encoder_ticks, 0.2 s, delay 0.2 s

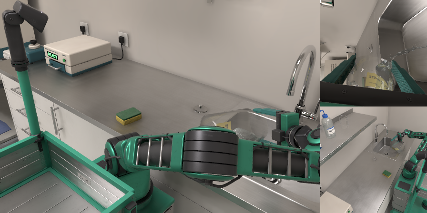R joints 111 55 68 102 -51 70 32, 618 -352 285, 44 83 -35, -21 -29 -93, 97. Camera -283 -677 859, 66 57 -49, 65 -76 0
3313,2678,2818,3213,1472,2840,2412,97

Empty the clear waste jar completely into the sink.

3300,2660,2816,3204,1531,2850,2515,87
